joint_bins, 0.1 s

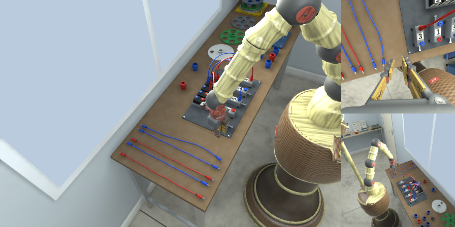R joints -21 27 8 119 -13 32 -123, 468 133 990, -6 -15 -99, -42 -89 16, 23. Torso joints 332. Base. Camera 378 822 2012, 27 -57 -78, -95 -30 -11

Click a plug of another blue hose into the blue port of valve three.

131 139 125 114 148 149 114 45 128 128 128 128
